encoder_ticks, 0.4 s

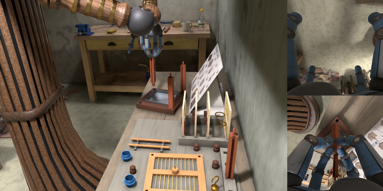R joints -5 67 -83 91 67 -97 115, 506 249 262, -1 -1 -100, 93 -37 -1, 16, tips 0 -17 178, 18 0 178, 0 18 178, -17 0 178. L joints 42 57 70 54 -52 -84 41, 366 940 105, 0 0 -100, 67 -74 0, 195, tips 0 110 179, 110 0 179, 0 -110 179, -110 0 179. Torso joints 493. Camera 584 -1123 673, -9 89 -44, 100 7 -7
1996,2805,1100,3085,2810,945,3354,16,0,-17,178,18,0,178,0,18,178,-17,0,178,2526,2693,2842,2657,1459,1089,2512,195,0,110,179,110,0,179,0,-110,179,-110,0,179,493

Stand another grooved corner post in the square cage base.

1980,2792,1096,3058,2788,964,3350,1,0,11,158,-23,0,145,1,-23,145,24,-2,145,2525,2693,2842,2658,1459,1088,2512,195,0,110,179,110,0,179,0,-110,179,-110,0,179,493
